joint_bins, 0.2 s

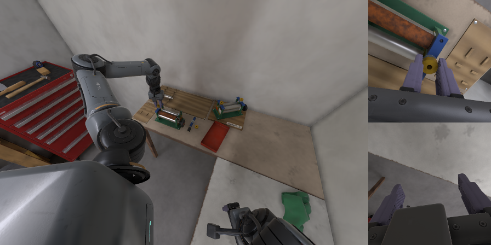R joints 135 0 -119 122 -43 25 -149, 319 24 243, 0 0 -100, 0 -100 0, 94. L joints 73 122 -97 90 -69 9 133, 82 737 128, 0 0 -100, -96 26 0, 25. Torso joints 644. Base. Head 82 52. Camera 171 74 754, 9 61 -79, 99 -14 0

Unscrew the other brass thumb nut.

128 128 128 128 128 128 128 255 140 129 125 127 120 123 183 95 127 128 128 128 128 128
